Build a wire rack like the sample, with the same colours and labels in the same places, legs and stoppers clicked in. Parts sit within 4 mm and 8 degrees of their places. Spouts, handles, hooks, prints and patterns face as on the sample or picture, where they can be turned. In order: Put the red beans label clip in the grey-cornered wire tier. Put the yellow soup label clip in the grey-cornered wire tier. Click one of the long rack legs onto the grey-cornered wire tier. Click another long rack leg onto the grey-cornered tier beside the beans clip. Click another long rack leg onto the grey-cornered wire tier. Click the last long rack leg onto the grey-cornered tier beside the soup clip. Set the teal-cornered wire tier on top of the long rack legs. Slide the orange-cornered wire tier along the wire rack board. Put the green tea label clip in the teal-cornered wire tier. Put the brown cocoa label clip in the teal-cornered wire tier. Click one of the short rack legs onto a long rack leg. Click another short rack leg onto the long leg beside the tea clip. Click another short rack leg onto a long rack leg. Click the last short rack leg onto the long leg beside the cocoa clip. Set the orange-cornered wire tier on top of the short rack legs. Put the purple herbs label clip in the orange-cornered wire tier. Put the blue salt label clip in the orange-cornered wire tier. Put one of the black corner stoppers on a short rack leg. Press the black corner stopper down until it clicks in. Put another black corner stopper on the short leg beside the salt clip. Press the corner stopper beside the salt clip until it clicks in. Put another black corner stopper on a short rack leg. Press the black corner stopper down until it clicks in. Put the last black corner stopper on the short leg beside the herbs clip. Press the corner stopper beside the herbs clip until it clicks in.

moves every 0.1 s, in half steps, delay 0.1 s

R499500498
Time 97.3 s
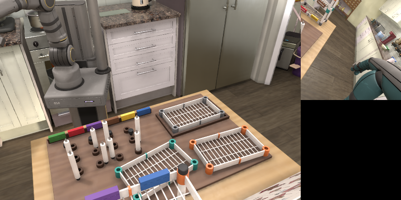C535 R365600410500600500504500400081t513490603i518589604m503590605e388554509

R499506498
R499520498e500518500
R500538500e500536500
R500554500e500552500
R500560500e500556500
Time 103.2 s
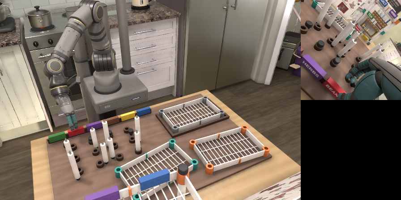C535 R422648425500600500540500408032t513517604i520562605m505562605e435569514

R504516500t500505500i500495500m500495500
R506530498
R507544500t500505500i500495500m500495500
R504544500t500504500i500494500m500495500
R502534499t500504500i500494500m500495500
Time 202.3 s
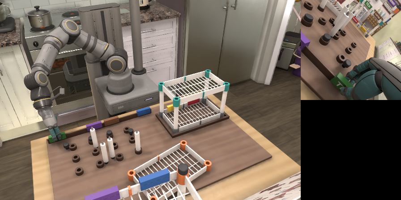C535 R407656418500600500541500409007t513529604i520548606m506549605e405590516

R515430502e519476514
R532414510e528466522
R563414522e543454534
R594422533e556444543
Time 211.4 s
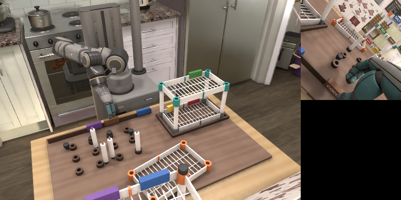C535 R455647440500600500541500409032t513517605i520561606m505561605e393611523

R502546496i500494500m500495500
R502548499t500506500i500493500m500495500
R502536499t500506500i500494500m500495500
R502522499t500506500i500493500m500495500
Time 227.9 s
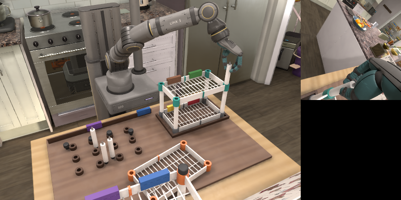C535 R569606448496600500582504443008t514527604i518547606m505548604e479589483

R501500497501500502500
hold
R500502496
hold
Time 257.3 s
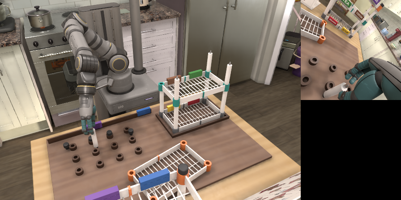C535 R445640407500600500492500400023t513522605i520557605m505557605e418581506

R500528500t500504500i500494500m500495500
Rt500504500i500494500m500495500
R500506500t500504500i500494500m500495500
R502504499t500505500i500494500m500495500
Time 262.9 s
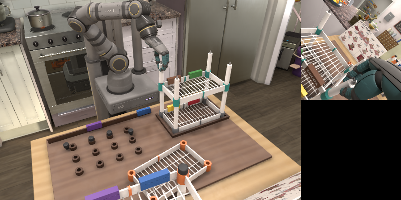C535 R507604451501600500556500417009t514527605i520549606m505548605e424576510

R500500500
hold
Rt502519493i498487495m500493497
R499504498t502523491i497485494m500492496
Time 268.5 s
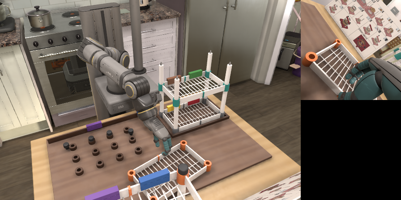C535 R504649393500600500558500419027t513519605i520559605m506559606e438596474

R500516500t500504500i500497500m500497500
R502532499499500498500t500506500i500495500m500494500
R502546499i500495500
R501546497t500505500i500494500m500494500e495516492
R500534500t500505500i500494500m500494500e495514492
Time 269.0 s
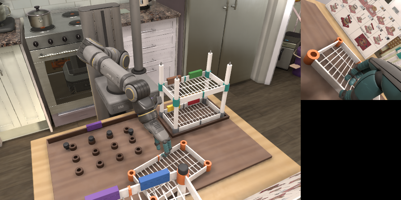C535 R505654393500600500558500418017t513524605i520555606m506554606e438597473

Ri500494500m500494500
R498508501t500505500i500494500m500494500
Rt500505500i500494500m500494500
Rt500505500i500494500m500494500
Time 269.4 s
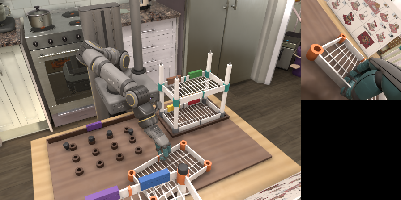C535 R505657393500600500558500419007t513529605i520548606m506548606e438598472

Rt500505500i500495499m500499499
Rt500506498i499496498m499496498
Rt502518492i498492496m499491495
Rt503528485i496487493m498486492
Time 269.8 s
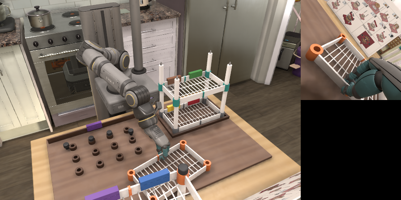C535 R504657393500600500558500419001t513531605i520544606m506545606e437598472

R499500498t504529484i496486493m498485491
Ri497485493
hold
R500494500i494487494
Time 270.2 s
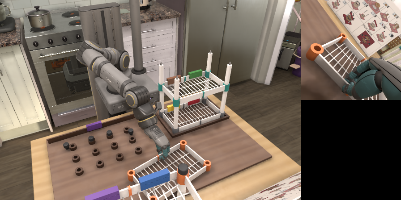C535 R504658392500600500558500419000t514533604i522543605m506543605e437599472

R500486500
R501474502
R500458500
R500444500
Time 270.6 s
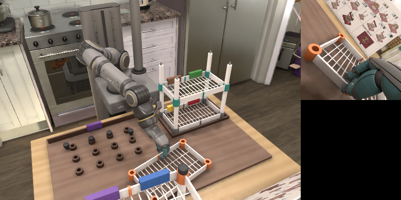C535 R504655393500600500558500418000t514533604i523542605m506543605e438598473

R500428500
R500424500
R500424500
R500432500t504528485i493486493m497484490
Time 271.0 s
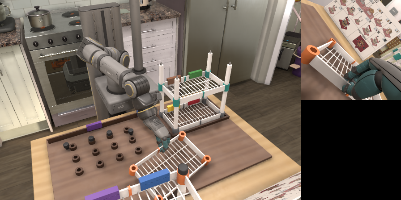C535 R504645393500600500558500418000t513534604i523543605m507545606e439595474

R500444500
R500460500
Rt507526486i497484492m497482488
R500488500
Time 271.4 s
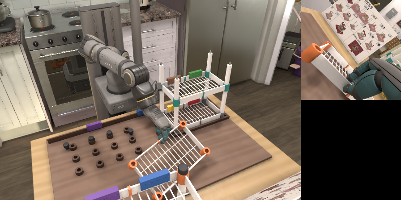C535 R504637393500600500558500419000t511535603i518545606m506546607e440593475

hold
hold
hold
Rm497481488
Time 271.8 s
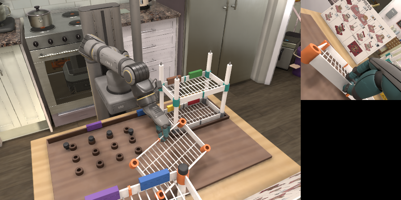C535 R505636393500600500558500419000t512535603i520544605m507546607e440593475

hold
Rt507526486
Rm498481488
hold
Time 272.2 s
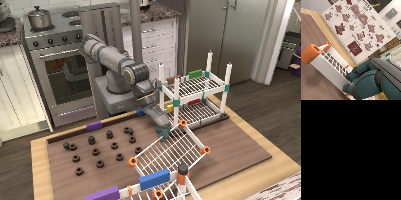C535 R505636393500600500558500419000t512535603i520544606m505546607e440593475

hold
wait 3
R501484502
R504468502e503500501
R511448507
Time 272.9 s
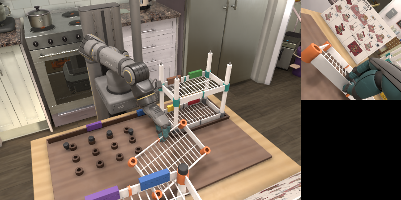C535 R504636393500600500558500418000t513535603i520544606m506546607e440593475

R520432513
R533418522497502499500
R545406533497504499500
R551398543497508499500
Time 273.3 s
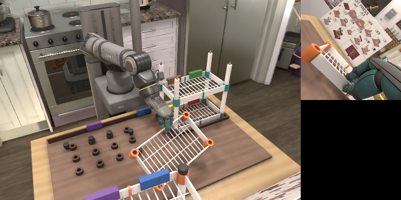C535 R508625395500600500558500418000t513535603i520544606m506546607e444590477

R558394554500510500500
R558394562500512500500
R558396570499514498500
R556402578495516496500e533460541
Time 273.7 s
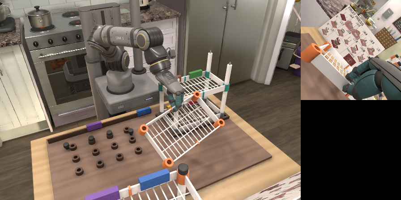C535 R517608403500600500553500415000t513535603i520544606m506546607e452584481

R553406585490516495500e519456552
R547416589481516493500e502450567
R538424590475516490500
R531438590472514489500
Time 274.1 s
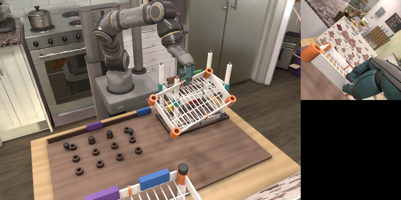C535 R525595415502600495546495411000t513535603i520544606m506546607e454578488

R526446590471514488500
R522458590472512489500e493456616
R521470589470512490500e485468600
R517480591471510492500
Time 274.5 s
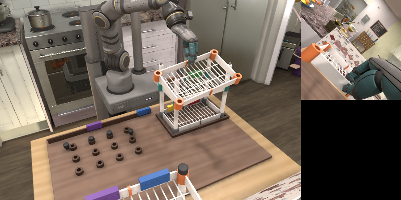C535 R530585431508597477537476410000t513535603i520544606m506545607e452568509

R515486595470510493500
R514488605469510491500
R512492613469510491500e450510492
R511502614473508491500e461514475
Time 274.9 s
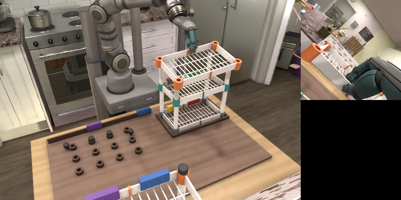C535 R532583446510592461530460413000t513535603i520544606m506545607e444568513

R510514605477506493500e473514465
R508524585e486512466
R508534566e498508471
R505536542e500508474
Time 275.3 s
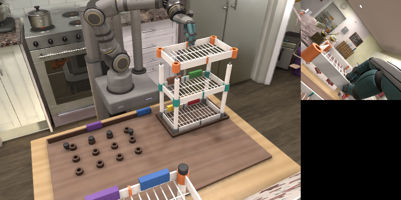C535 R534585461512586451526450418000t513535603i520544606m506545607e441570509

R502536522e501506478
R498524508
R499512503
hold
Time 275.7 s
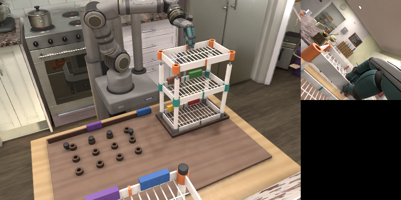C535 R534591467512586450526449418000t513535603i520545606m506545607e441571505

hold
hold
hold
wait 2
R498498497
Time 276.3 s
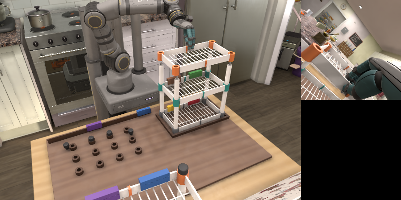C535 R534592467512586451526449418000t513535603i520544606m506545607e441571505

hold
R498498497497500499500
hold
hold
hold
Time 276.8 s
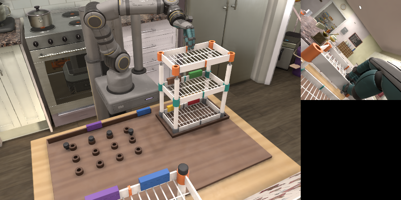C535 R534592466512586450526449418000t513535603i520544606m506545607e441571505

R500498500497498499500
R500502500496494500500
R500504500e494508483
R500510500e496510479
R500512500497498499500
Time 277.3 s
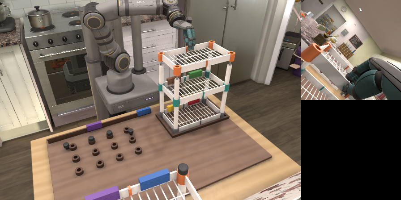C535 R534592466513585449528448420000t513535603i520544606m506545607e440572503

R500514500
R499512498
R499512498
R499512498
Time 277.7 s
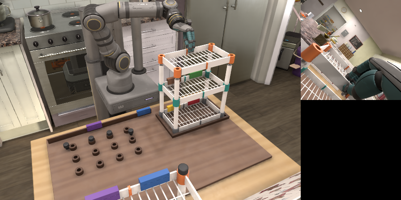C535 R535595467513585449528447420000t513535603i520545606m506545607e440572502

R499514498
R499514498
R499514498
R499512498
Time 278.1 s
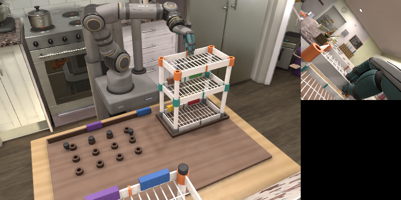C535 R535597466513585449528447420000t513535603i520545606m506545607e440572502

R499514498
R499498498
hold
R501496497
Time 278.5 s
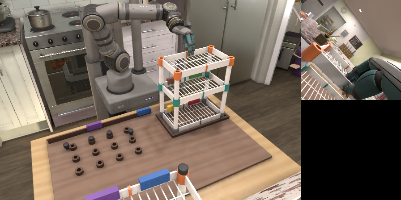C535 R534597467514585449528447420000t513536603i521545606m506546607e440572502

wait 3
R499498498500500500500t504516493i497490496m499488494
Rt501503499i500498499m500498499
Rt500499500i500501500m500501500
R501496497t500499500i500501500m499501500
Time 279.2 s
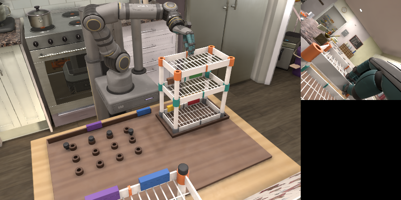C535 R534597466513585449528447420000t513534603i521546606m507547607e440572502

Rt500498500i499502500m499502500
R501492497t500498500i500502500m499502499
R499480498t500492500i500508499m500509499
R496464498t500485500i500512499m500513498
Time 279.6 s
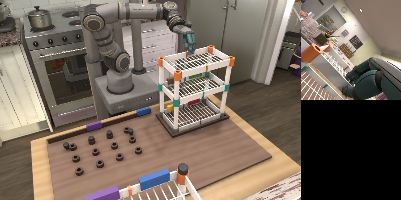C535 R535596466513585449528447420004t513531604i520548606m506549607e440572502

R481448493t500485501i499512500m500512499
R463440486t500491501m500507499
R430448471503500501500
R399464460506500501500i500501500
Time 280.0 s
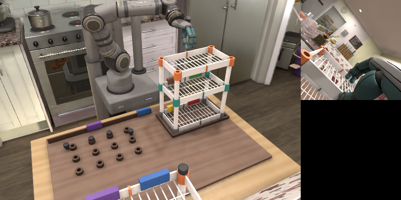C535 R533590466513585449528447420031t512517604i520561606m506562606e439573501

R377490452511498502500
R368510449514498503500m500499500
R367528451518498505500
R370540452520498506500e411604464
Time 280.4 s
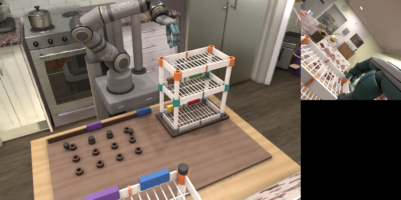C535 R513586458513588454530452417032t512517605i520562606m506562605e420586494

R373552453523496507500e420610470
R378562454524496508500e427608482
R381570454524496508500e431602503
R383572458527496509500
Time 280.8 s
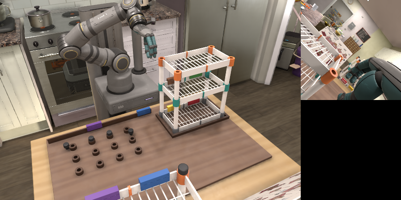C535 R495594451511593464533462414032t512517605i520562606m506561605e410600490

R386576458527496509500
R389582459527496509500e448576542
R392586460527496509500e450566555
R393590461524498508500e460562553
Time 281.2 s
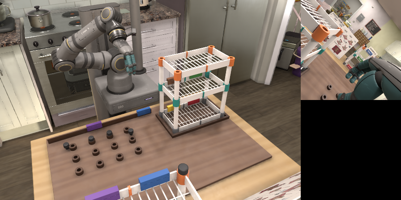C535 R474608444507598479537478410032t512517605i520562606m506561605e398617496

R395592462524498508500
R399596464521498508500
R402598465520496506500
R406602467518498505500
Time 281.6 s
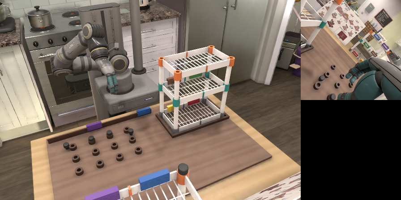C535 R457623438503600493539492408032t512517605i520562606m506561605e394628503

R413604470513498506500
R422602474e489546550
R442588480e491538546
R461570487501500502500
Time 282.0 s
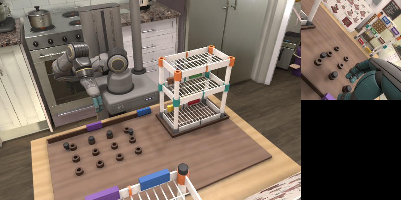C535 R444638434501600499540499409032t512517605i520562606m506561605e392636508

R481544493
R493522497
hold
hold
